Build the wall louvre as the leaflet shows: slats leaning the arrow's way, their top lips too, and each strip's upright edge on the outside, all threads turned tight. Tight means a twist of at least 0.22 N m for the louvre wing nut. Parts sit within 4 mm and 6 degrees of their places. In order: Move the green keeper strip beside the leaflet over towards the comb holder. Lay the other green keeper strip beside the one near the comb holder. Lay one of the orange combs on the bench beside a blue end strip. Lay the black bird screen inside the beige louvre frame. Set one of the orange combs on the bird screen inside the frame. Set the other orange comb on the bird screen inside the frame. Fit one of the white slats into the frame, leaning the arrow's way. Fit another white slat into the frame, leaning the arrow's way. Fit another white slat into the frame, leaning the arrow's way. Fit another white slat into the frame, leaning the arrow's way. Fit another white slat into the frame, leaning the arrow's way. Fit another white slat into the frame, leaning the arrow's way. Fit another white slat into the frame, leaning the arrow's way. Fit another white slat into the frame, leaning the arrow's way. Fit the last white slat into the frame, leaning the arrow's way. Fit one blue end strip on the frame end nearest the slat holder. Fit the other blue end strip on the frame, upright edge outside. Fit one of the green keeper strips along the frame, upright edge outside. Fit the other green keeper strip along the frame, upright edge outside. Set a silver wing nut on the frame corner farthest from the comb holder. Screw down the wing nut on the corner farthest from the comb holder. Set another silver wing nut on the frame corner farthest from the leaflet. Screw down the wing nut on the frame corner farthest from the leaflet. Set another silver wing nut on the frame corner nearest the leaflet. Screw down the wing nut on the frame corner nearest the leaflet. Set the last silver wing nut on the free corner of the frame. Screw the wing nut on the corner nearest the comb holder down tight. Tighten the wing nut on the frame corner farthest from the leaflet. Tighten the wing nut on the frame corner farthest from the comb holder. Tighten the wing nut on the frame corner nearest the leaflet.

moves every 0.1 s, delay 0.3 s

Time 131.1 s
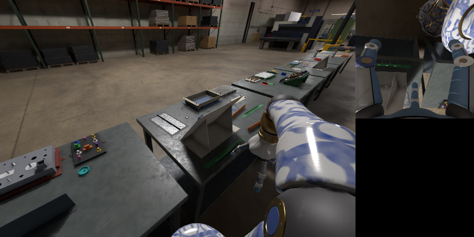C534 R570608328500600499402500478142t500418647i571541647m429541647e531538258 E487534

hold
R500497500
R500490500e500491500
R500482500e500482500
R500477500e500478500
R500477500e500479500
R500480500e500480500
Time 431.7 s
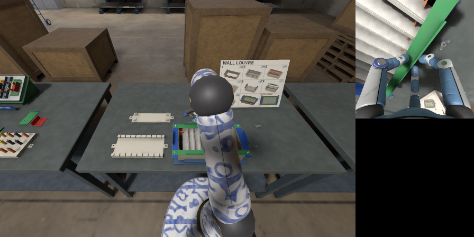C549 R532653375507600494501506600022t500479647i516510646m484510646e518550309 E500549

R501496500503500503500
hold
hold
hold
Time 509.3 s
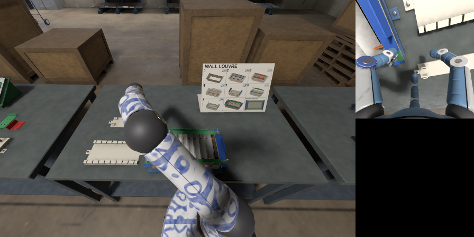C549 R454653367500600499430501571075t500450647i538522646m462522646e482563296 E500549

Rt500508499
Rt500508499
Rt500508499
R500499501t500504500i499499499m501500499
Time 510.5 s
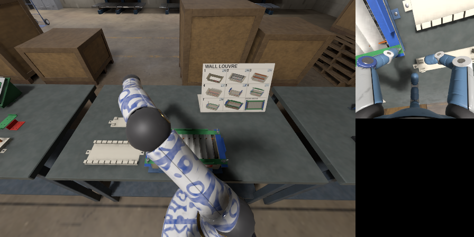C549 R454643367500600500430500571054t500453647i525515634m475514634e484560295 E500549

Rt500504492
Rt500497499
Rt500491504i503502504m497502504
Rt500480507i517510513m483510513
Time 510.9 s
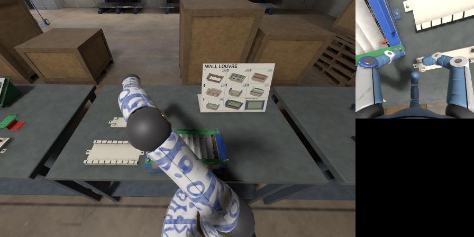C549 R454643367500600500430500571042t500462642i521512633m479512633e484560295 E500549

Rt500473505i536521516m464521516
Rt500470501i544525509m456525509
Rt500478499i531518502m469518502
Rt500487498i515509498m485509498
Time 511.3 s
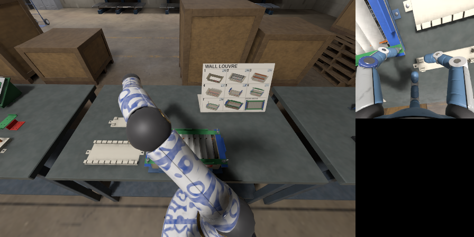C549 R454643367500600500430500571097t500436649i545526649m454526649e484560295 E500549

Ri507504498m493504498
hold
Rt500502500i501500499m499500499
R508499509500494500500t500512500i494497500m506497500
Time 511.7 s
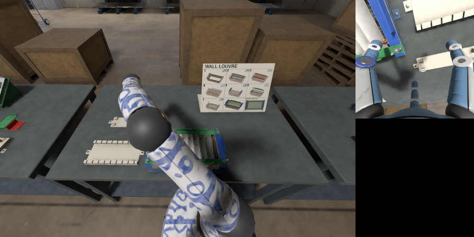C549 R454643367500600500430500571142t500418647i569540647m431540647e484560295 E500549

R517498519500486500500t500513500i491494500m510495500
R525498528500479500500t500510499i491495499m509495499
R529498532501476500500t500506499i492495499m508495499
R524499527500480500500t500505500i491495500m509495500
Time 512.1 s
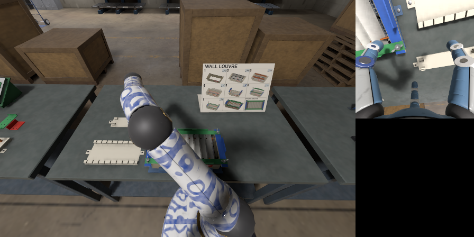C549 R458642372500600499421501561127t500430647i563536647m438536647e486561298 E500549

R516499518500487500500t500505500i490494500m510494500
R508499510501493500500t500505500i490494500m510494500
R503499503t500507500i490495500m510494500
Rt500507500i490494500m510494500
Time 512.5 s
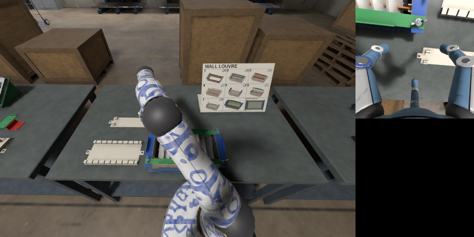C549 R468642383500600499408500538105t500437647i551530647m449530647e491563307 E500549

Rt500508500i490494500m510494500
Rt500508500i490494500m510494500
Rt500508500i490494500m510494500
Rt500508500i489494500m511494500 B493500500
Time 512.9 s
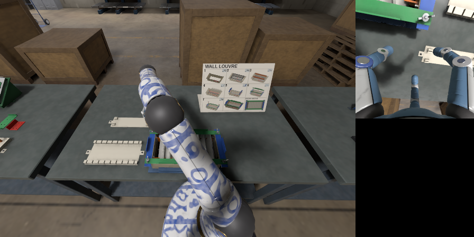C549 R468642383500600500407500537084t500445647i541524647m459524647e492563307 E500549

Rt500511500i489494500m511494500 B478500500
Rt500512500i489494500m511494500 B463500500
Rt500512500i489494500m511494500 B455501500
Rt500512500i490494500m510494500 B457501500
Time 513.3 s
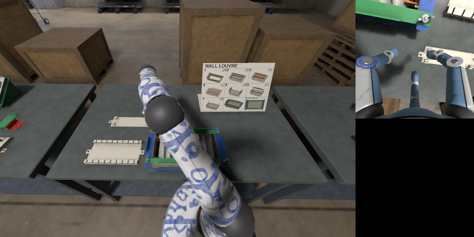C549 R468642383500600500407500537058t500456647i529517647m471517647e492563306 E500549

Rt500512500i495497500m505497500 B468501499
Rt500512500i496497500m504497500 B484500500
Rt500507500i497498499m503498499
Rt500506497i488493494m512493494
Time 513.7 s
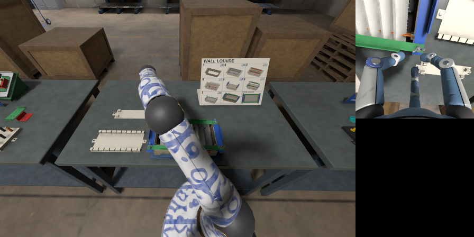C549 R468641383500600500407500537030t500471647i518510647m483510647e492563308 E500549

Rt500503500i499500500m501500500
Rt500504499i496498498m504498498
Rt500510497i491495495m509495495
Rt500501501i504502502m496502502
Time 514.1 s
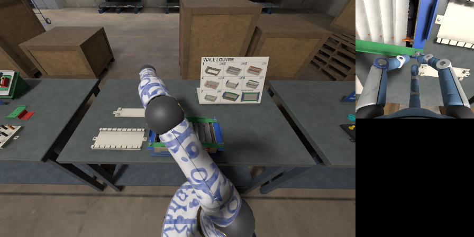C549 R468642383500600500407500537013t500480645i510506644m490506644e492562307 E500549

hold
hold
Ri503502501m497502501
R500500500
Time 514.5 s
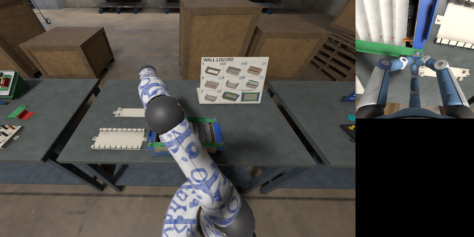C549 R468642383500600500407500537013t500484646i512507646m488507646e492563307 E500549

R500509500
R500520500
R500523500
R500521500
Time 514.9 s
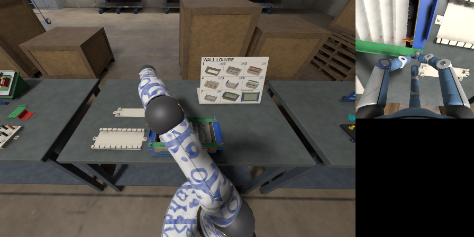C549 R468643383500600500407500537018t500482647i515508647m485508647e491563307 E500549

R500513499500503500500
R500505499500507500500
R499500498500519500500
R499500498500531500500
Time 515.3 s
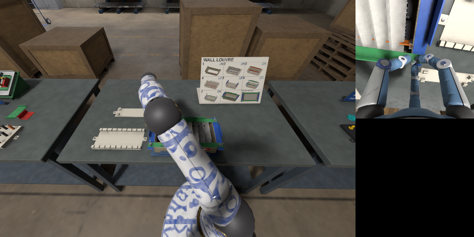C549 R468652383500600500408500539018t500482647i515509647m485509647e490565308 E500549

R498500498500538500500e490504494
R498500498500540500500
R497500498500541500500
R497500498500541500500i499503500m501497499
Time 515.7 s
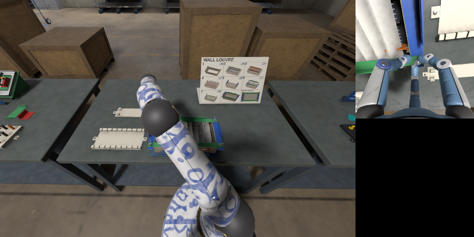C549 R467652382500600500437500578020t500482647i516507646m484511647e487566307 E500549

R497500499500541500500e490507496
R497500500499541501500i499504500m501495499
R498500500499539501500i498505501
R498500500500538500500i498506501m502493499
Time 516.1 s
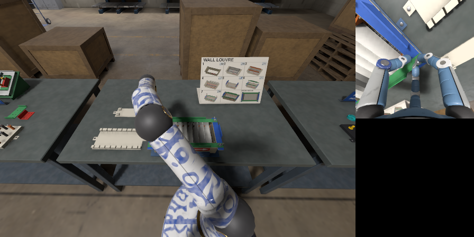C549 R466652382501600500486500599021t500482647i516506646m484512647e483569305 E500549

R498500500500537500500i498507501m502492498e491509497
R498500501500536500500
R498500501500533500500i498508500m503490497
R499501501500531500500m503489497
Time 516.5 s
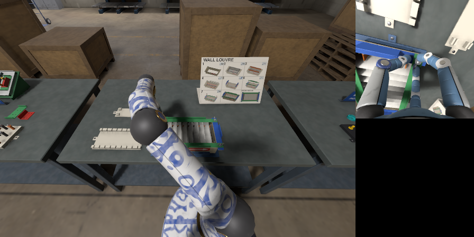C549 R464652382500600500548500588021t500482647i517504646m484514648e480572304 E500549

R500500501500521500500i498510501m504488497
Rm504487497
R500500500i498513502
Ri497514502m505485496
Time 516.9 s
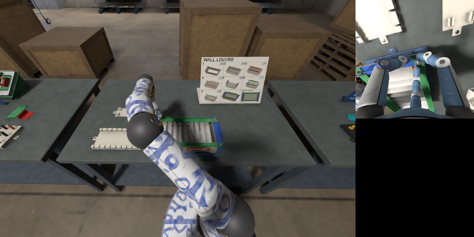C549 R464652382501600500575500566022t500482647i517502646m484516647e478574304 E500549

Ri497515502m505484496
R501500499500494501500i497516501m506483495
R501500499500486501500i497517501m506482495
R502500499500481500500i496517501m506482495
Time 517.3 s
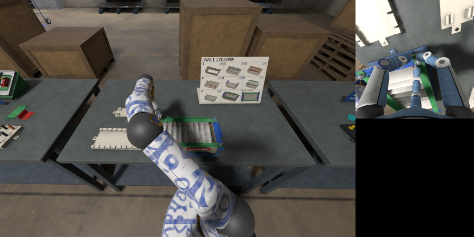C549 R464652382501600500575500566022t500482647i517502646m484515648e478574304 E500549

R502500499500479500500i496517501m505481494
R501499499500479500500i495518501m505481494
R501498499500482500500i495518500m505482493e501498500
R501493499500489500500i495516500
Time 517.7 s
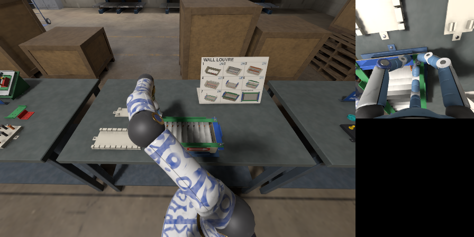C549 R464652382500600500555500583021t500482647i517506647m484511647e480572304 E500549

R501487500500495500500m506484493
R501474500
R501464499500500500500i494512499m508487493
R501467494500489500500i499497499m501506502
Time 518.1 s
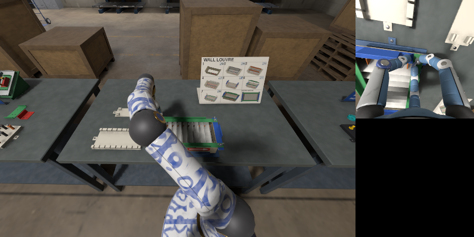C549 R465650382500600500537500593021t500482647i516511648m482506647e481571304 E500549

R501475488500473500500i503488500m496511505
R501487481500460500500i503488500m496512505e507481484
R501498478500453500500i502492500m497508503
R501503476500449499500
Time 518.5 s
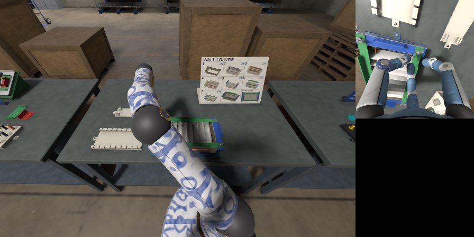C549 R465636379500600500518500598018t500482647i513517647m488501644e485564301 E500549

R501504476500448499500
R501504476500448500500
R501504476500448500500e514483486
R502504476501448499500e513485487
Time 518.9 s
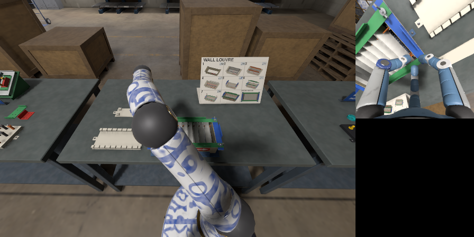C549 R465637369500600500447500584019t500482647i515509647m485508647e489555294 E500549

R501504476500448499500e515486489
R501504477500448500500e516487491
R502504477500448500500
R502503476500450499500
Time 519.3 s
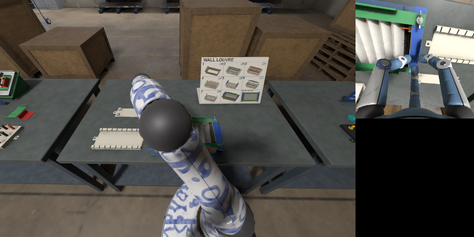C549 R466639359500600500402500521019t500482647i515509647m485509647e496548288 E500549

R501503478500452499500
R501503481500458500500
R501503485500466500500
R501502489500477500500
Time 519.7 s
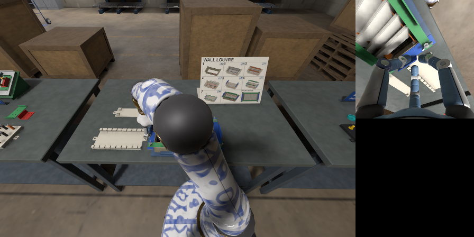C549 R466641349500600501415501448019t500482647i515509647m485509647e503543285 E500549

R500501493500486500500
R500500497500493500500
hold
hold
